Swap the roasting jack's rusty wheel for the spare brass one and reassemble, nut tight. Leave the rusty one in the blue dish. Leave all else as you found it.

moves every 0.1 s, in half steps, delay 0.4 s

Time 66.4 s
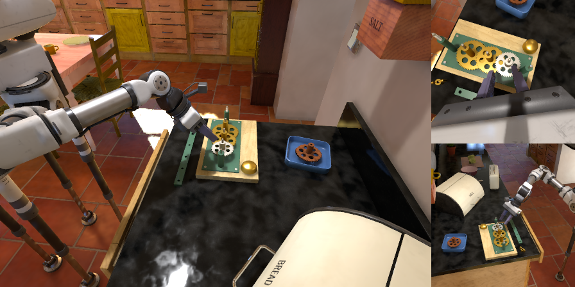C541 R496613390558581511542482411036e395571323

R475512503486468520500
R476512502485468519500
R476514502485468519500
R475514500485468519500
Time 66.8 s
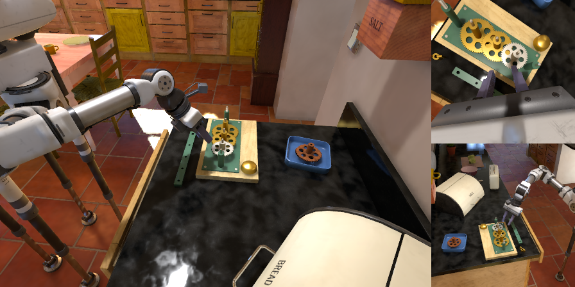C541 R491616391545588515564480426036e396572323

R473512502485466519500
R475510500485466519500
R475512500486468517500
R475512500486468517500
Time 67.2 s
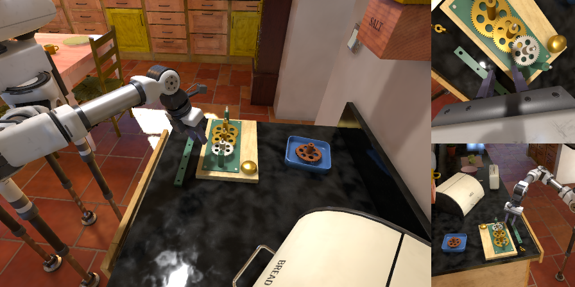C541 R486619391529595514581483444036e400571325

R476514499485468519500
R475518500485468519500
R479522499488472516500
R486526500492480511500
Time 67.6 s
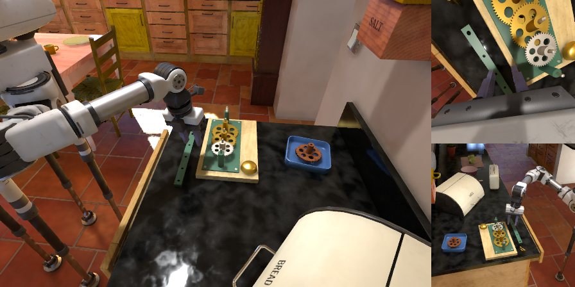C541 R481621391516598510592489463036e403571327

R492522500496490507500
R496512501497496503500
hold
R500500500
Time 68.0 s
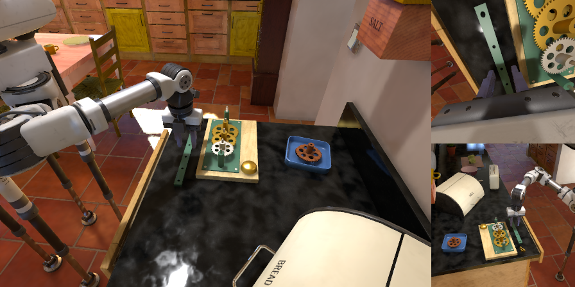C541 R476625391502600501599499487036e408571330

hold
hold
R500508500
R500516500
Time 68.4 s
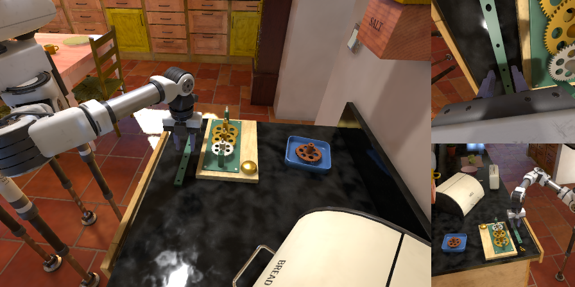C541 R475627392499600500599501490036e409571330

R500528500
R500536500501500499500
R500532500
R501524499
hold
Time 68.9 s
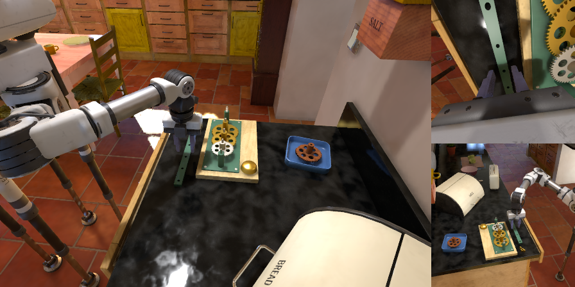C541 R475630391499600500599500489036e409572330

hold
hold
R500500500500500500464
hold
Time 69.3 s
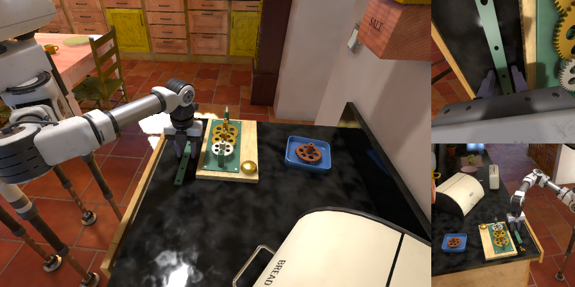C541 R475635391500600500599500489036e409575329

hold
hold
hold
hold
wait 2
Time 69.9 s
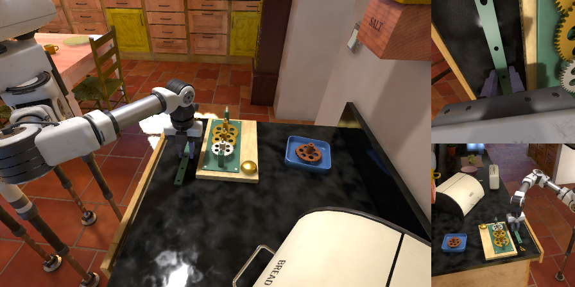C541 R475635391500600500599500489023e409575329

R500486500
R501470501
R513444504
R528426511
R555424520
R577432530
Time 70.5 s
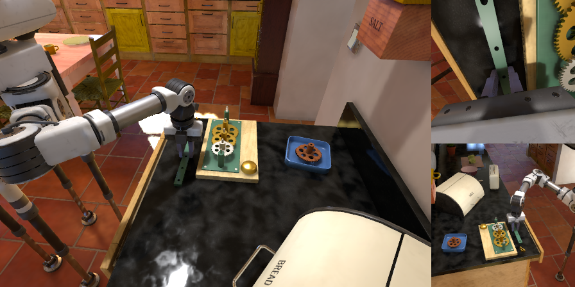C541 R476633391500600500599500489023e409574329

R590440534
R590444534
R585446533
R578452528
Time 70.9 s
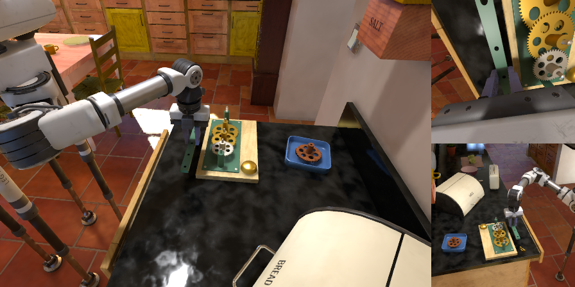C541 R485619395500600500599501490023e416568336

R557476522
R533500512
R511510503
hold
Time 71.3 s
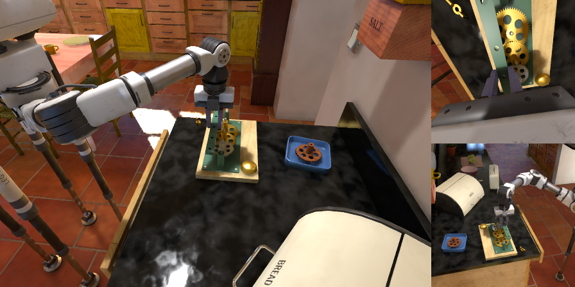C541 R502609402499600501599501490023e429565350

hold
hold
hold
R500502500
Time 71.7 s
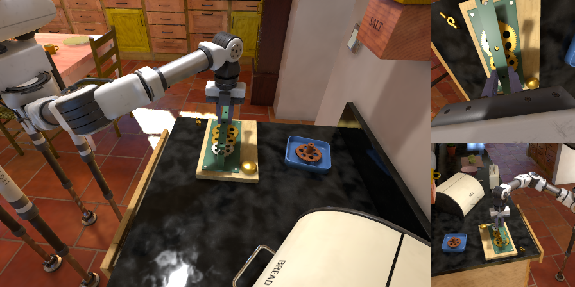C541 R507609403500600500599500490023e432566354

R501508501
R500514500
R499516501
R499518499
R500516500
R500516500
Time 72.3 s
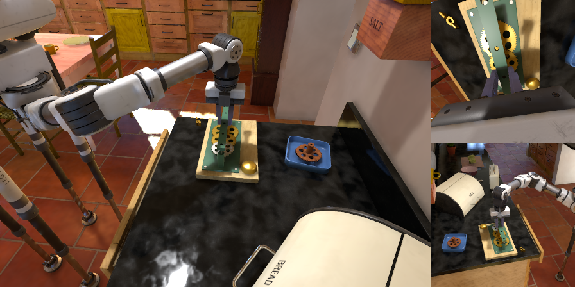C541 R507610403500600500599500489023e432567353

R500512500
R500508500
hold
hold
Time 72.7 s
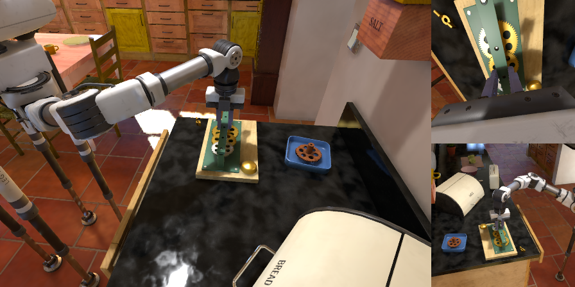C541 R507614403500600500599500490023e432568352

R500502500500500500513
hold
hold
hold
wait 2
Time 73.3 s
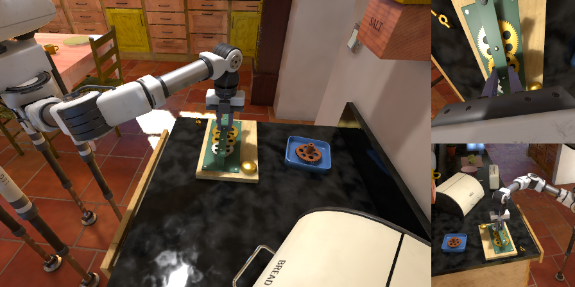C541 R507616403500600500599500489023e432569352

R500494500
R500482500
R492472511500496500500
R479470530500492500500
R463480553500484500500
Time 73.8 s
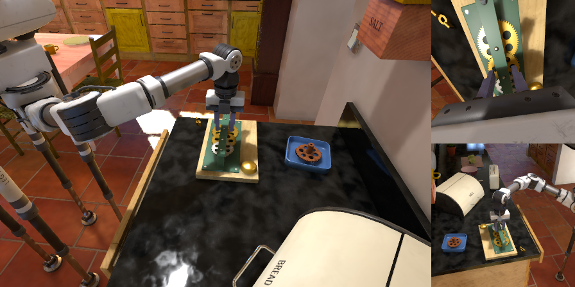C541 R507616403500600500599500489036e432569352

R450496572500478500500
R440512582500474500500
R439518586500472500500
R439522586500472500500
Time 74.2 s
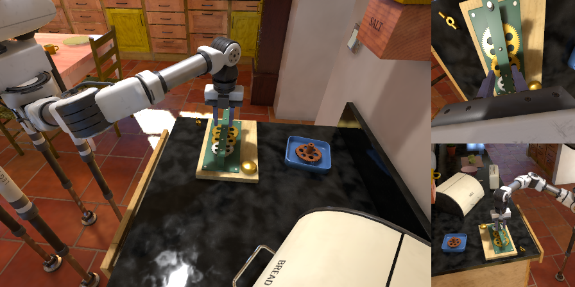C541 R504611407500600500600500493036e432566353

R441526584500474500500
R449540570500478503500
R461556554501482501500
R478560531501490501500
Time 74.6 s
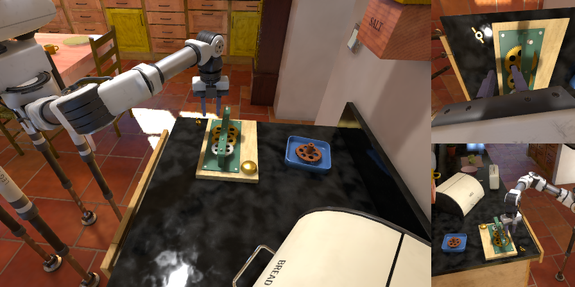C541 R493613423501600500599499512036e434566356

R489548517500494500500
R496528504
R500512500
hold
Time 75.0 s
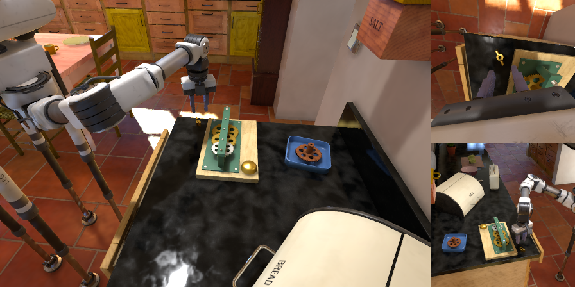C541 R483622436500600500597500526036e437570359

hold
R500500500
hold
hold
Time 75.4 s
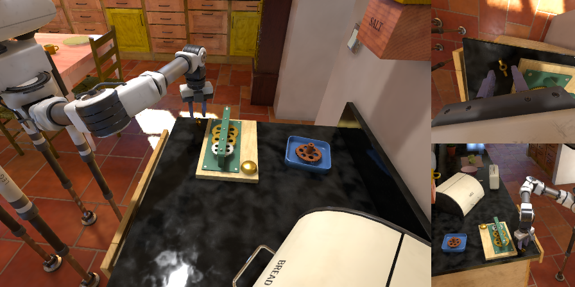C541 R483627438500600500596500527036e438571359

R500508500
R500516500
R500528500
R500536500
R500534500
R500524500
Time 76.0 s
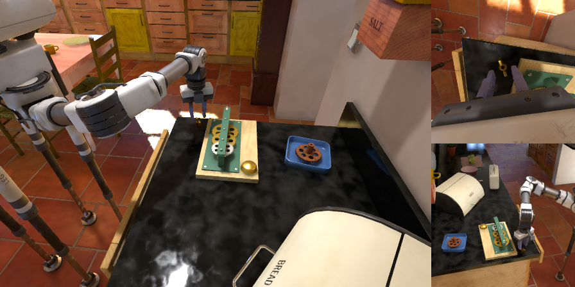C541 R483629438500600500596500527036e438572359

hold
R500504500
hold
R500500500500500500464
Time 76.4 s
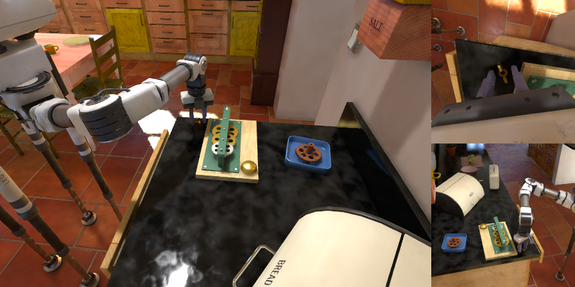C541 R483635438500600500596500527036e439575358

hold
hold
hold
hold
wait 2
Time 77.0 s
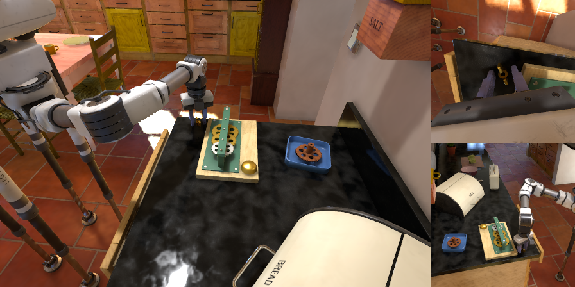C541 R483635438500600500596500527036e439575358

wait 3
R500484500
R503466500
R511440497500492500500
R521424495501482501500
R532426492500470500500
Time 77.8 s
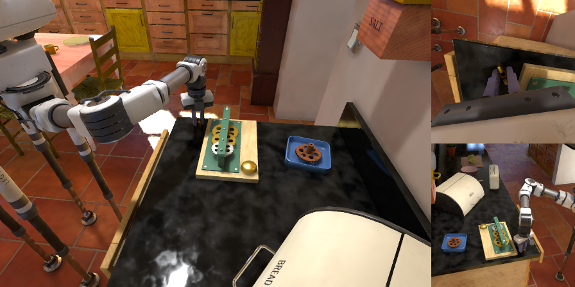C541 R483635438500600500596500527017e439575358

R541442492500464500500
R545460491500460500500
R547468489500458500500
R547474489500458500500
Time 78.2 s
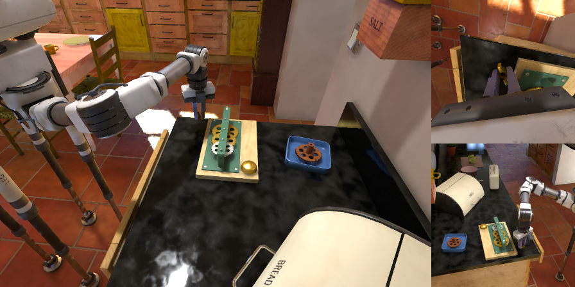C541 R485625437500600500595500532017e438571359

R545474491499458499500
R545474491499460499500
R545474491500460500500
R547476489501458499500
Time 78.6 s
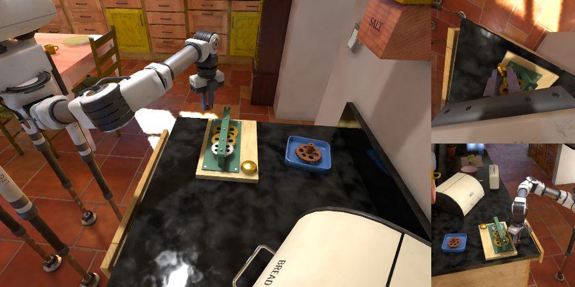C541 R494615435499600500580500560017e440570364

R544480489501460499500
R535492492499470499500
R523508497499480499500
R511512497500490500500
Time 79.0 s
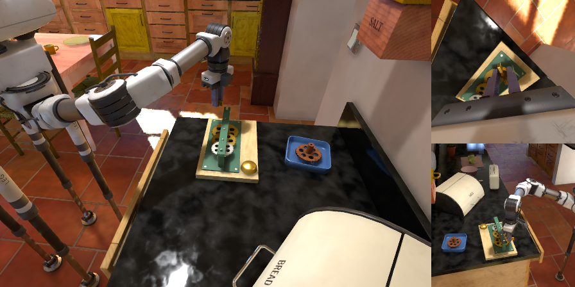C541 R503609433499600500560500580017e443571369

hold
R500498500500500500500
hold
hold
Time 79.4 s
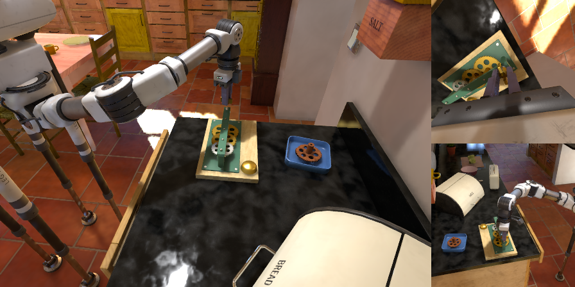C541 R510609431500600500544500590017e444572372

hold
R500506500
R499512501
R500516500
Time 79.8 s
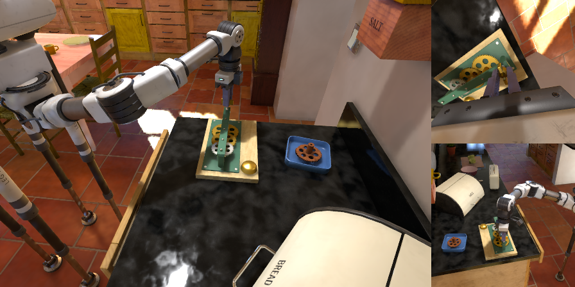C541 R510609431500600500543500590017e444572372

R500514500
R500514500
R500512500
R500508500
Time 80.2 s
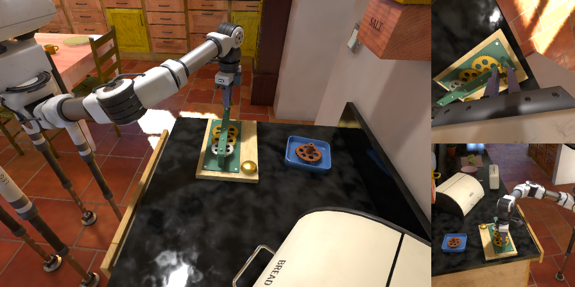C541 R510610432500600500543500590017e444572372

hold
hold
R500504500500544500500
R500506500500590500500
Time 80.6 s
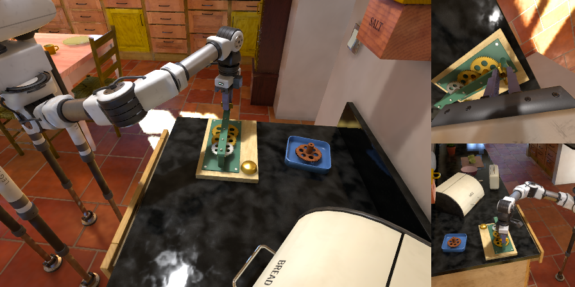C541 R510613431500600500543500590017e445573371

R500506500500618500500
R500506500500622500500
R500506500500622500500
R501506499500612500500
R503506500500574500500
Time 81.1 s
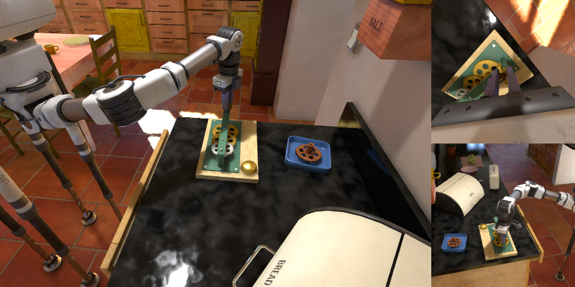C541 R510613431500600500574500567017e444572371

R503506500500532500500
hold
R503506500500502500500
hold
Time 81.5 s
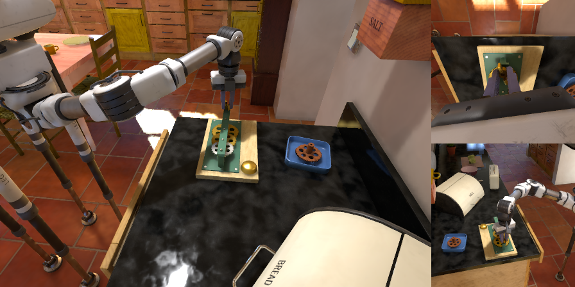C541 R509613431500600500600500496017e443569372

hold
R503504500500500500529
R503502500
R503500500
R501500499
R491500492
R480498483500502500500
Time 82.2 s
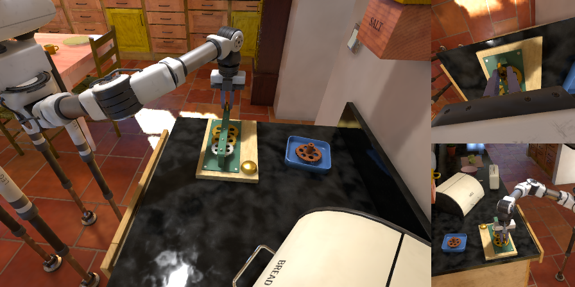C541 R509613431500600500599500489017e443569372

R470498476500508500500
R467500476500516500500
R462500488500520500500
R459500505500520500500
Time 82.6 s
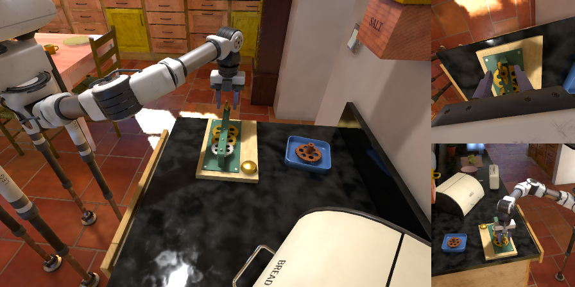C541 R508613430500600500599500488046e442569369

R465500527500520500500
R477500541500520500500
R495500551501520501500
R511500552501518501500
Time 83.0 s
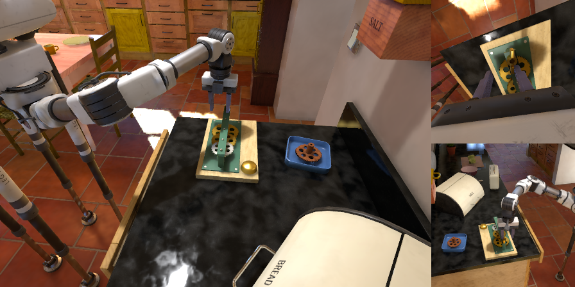C541 R501613427500600500597500476047e438567363

R528500546500518500500
R540500533500518500500
R545500511500520500500
R544502489500520500500
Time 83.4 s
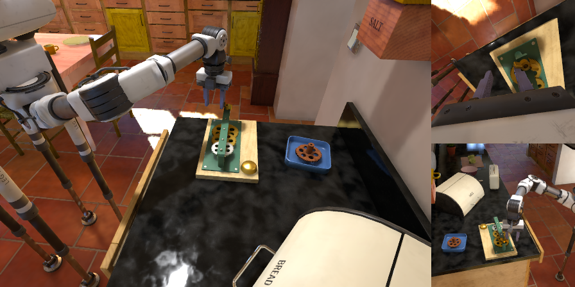C541 R499613436500600500593500463046e440565368

R532502473500520500500
R518502462501520499500
R498500456500520497500
R481500459499520499500
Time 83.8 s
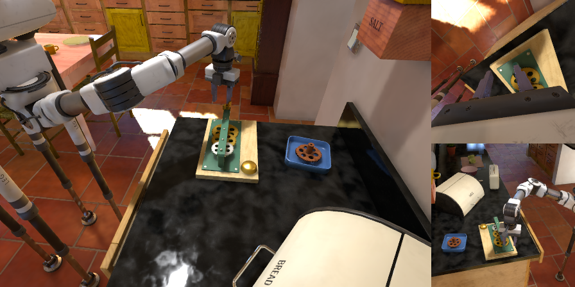C541 R506612440499600500588501452046e443566375

R466500472499520501500
R457500487500520500500
R459500511500520500500e488496480
R468498527500520500500e503510497
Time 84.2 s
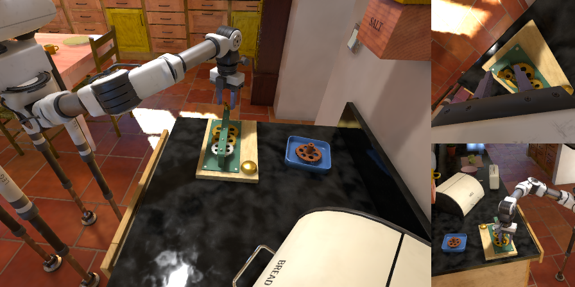C541 R508613433500600501581500441046e443566373

R485500541500520500500e516516518
R502500549500518500500e519506535
R522500546500518500500
R537500539500520500500
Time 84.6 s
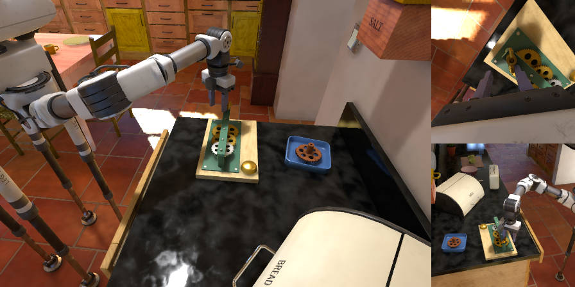C541 R500613433500600500570500428047e439565366

R548500522500520500500
R551502505500520500500
R544502484500520500500
R532500470500520500500
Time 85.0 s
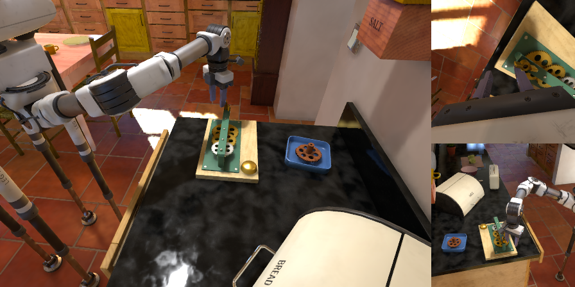C541 R502613440500600500561500421046e442566372

R514500460501520499500
R495500459501520499500
R473500465500518500500
R466500475500518500460
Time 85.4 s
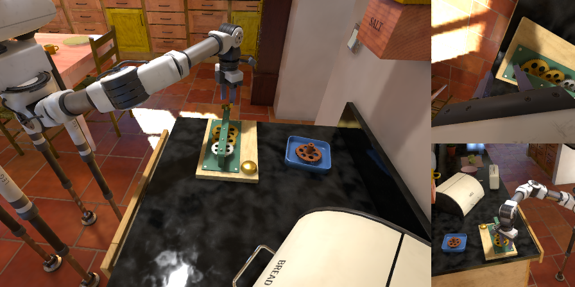C541 R511613440499600500548500412046e445567380

R484502482500512500460
R508504486500506500460
R517504494499500501460
hold
